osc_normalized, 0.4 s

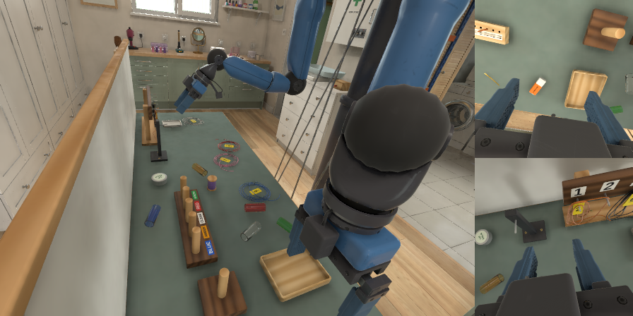R 502 -274 175, 62 -1 -79, -2 -100 -1, 52. L 433 469 188, 0 0 -100, 0 -100 0, 94. Base. Camera 633 591 477, -36 -78 -51, -93 36 11

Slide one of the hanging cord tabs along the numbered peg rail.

[0.005, -0.498, -0.079, -0.010, -0.441, -0.004, 0.17, -0.002, -0.001, 0.001, 0.000, 0.000, 0.000, -1.00, 0.000, 0.000, 0.000]
